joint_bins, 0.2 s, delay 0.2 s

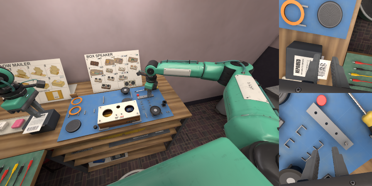R joints 89 49 -97 102 88 -83 3, 586 -252 76, -1 0 -100, 77 -63 -1, 25. L joints 93 63 -85 110 -86 97 -48, 538 342 181, -1 0 -100, -100 8 1, 22. Torso joints 576. Base. Camera 133 -25 571, 68 -23 -70, -32 -95 0

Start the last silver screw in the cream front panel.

128 128 126 120 129 131 85 57 128 128 128 128 128 128 128 50 128 128 128 128
